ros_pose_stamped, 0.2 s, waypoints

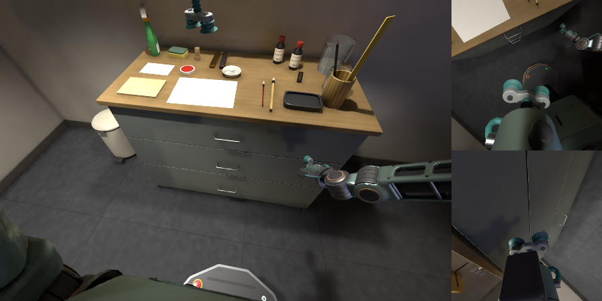R 598 -233 97, 76 23 -61, -59 -17 -79, 40. L 522 127 582, 2 -12 -99, -61 -79 8, 40. Camera 125 12 718, 62 10 -78, 17 -99 0
right_pose: {position: {x: 0.5977, y: -0.2330, z: 0.0973}, orientation: {x: -0.719, y: 0.536, z: -0.262, w: 0.355}}
right_gripper: {position: 0.0400}
left_pose: {position: {x: 0.5218, y: 0.1273, z: 0.5823}, orientation: {x: 0.945, y: -0.321, z: 0.027, w: 0.054}}
left_gripper: {position: 0.0400}

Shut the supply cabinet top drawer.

finished: true
